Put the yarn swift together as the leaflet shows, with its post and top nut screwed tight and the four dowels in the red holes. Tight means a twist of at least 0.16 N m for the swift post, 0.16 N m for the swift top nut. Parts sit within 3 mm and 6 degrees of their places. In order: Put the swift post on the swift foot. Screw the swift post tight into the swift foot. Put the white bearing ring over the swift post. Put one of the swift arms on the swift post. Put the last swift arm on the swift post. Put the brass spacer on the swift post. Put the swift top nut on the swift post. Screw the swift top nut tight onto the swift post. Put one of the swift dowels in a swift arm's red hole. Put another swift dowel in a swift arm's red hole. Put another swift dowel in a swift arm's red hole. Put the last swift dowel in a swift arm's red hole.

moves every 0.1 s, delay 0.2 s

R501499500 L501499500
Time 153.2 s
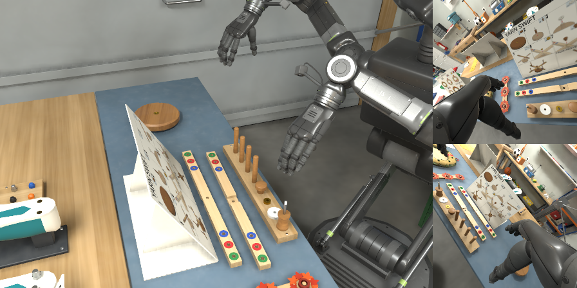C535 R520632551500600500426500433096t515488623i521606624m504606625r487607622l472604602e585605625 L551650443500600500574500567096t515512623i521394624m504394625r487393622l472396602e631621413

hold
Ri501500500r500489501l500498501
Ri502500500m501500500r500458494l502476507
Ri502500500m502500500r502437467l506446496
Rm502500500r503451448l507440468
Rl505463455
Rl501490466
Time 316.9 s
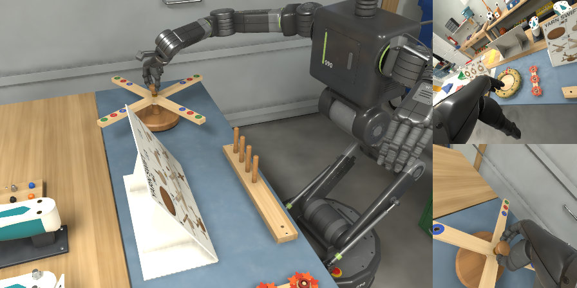C535 R441677588499600499446500584028t515525624i524567625m506569625r490541557l478541551e505631628 L591619410500600500570500572096t515512623i521394624m504394625r487393622l472396602e673615431

R502500500500479499500t500499500i500501500m500501500
R501500500500458499500t500498500i500501500m500501500
R501500500500447499500t499498500i500501500m500502500
R501499501499443500500t499497500i500502500m500502500
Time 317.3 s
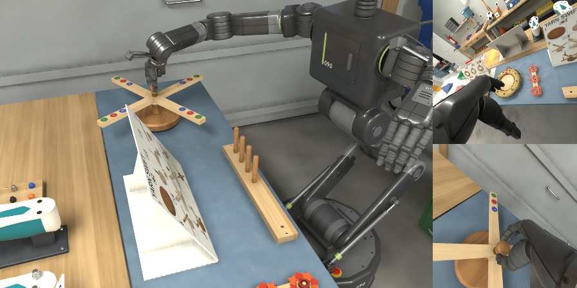C535 R441677588500600500459499591030t516524625i524569626m506570626r490541556l478541551e504631624 L591620410500600500570500572096t515512623i521394624m504394625r487393622l472396602e673616430

R502499501499443500500t500497500i500503500m500503500e523491546
R501499500499443500500i500503500r500500501l500500501
R501499500499444500500m500501500r500500503l500499503
R500499501499449500500r500499504l501497504
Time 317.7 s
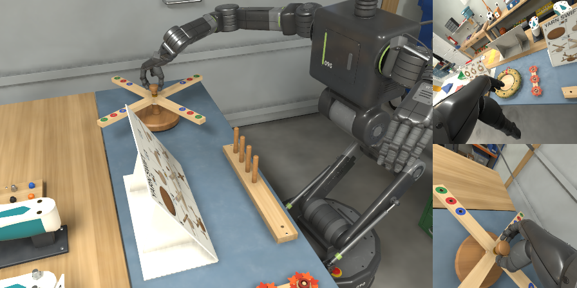C535 R442677587500600501406500535036t515521625i524571626m506573626r490541556l478541551e512629643 L591619410500600500570500572096t515512623i521394624m504394625r487393622l472396602e673615430

R499498502499455500500r500499507l501498505
R499499502499458500500
R499499501499459500500r500500504
R499499501499460500500t500501500i500499500m500499500r500500503l500500503
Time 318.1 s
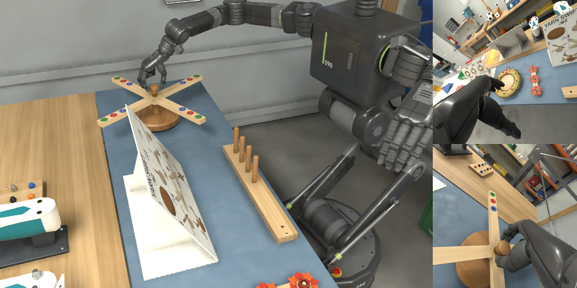C535 R442677587500600501407501462039t515520624i524573626m506574626r490540561l479539555e519627653 L591619411500600500570500572096t515512623i521394624m504394625r487393622l472396602e673615431

R499499500499458500500t500505500i500494500m500494500r500500502
R500500500499456500500e485504480
R500500500499456500500t500505500i500494500m500494500
R500499500500459500500t500499500i500494500m500499500
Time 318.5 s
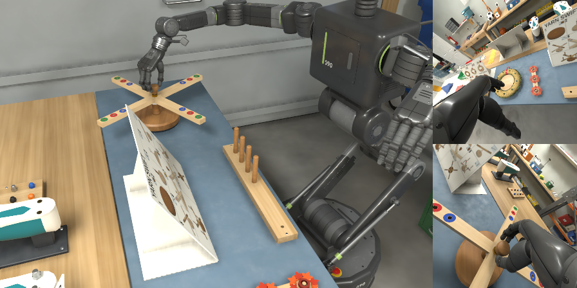C535 R442677588500600501445501417035t515521624i524571626m506572626r490540566l479539559e517628651 L591619411500600500570500572096t515512623i521394624m504394625r487393622l472396602e673615431

R500499499500468500500t500503499i499498499m500498499
R500499500500495500500t499509498i499497499m500496498r500500498l500500499
R500499501501521500500t500515497i499496499m500494498r500500497l501500497
R500499501501537501500t500515497i499496499r500500497
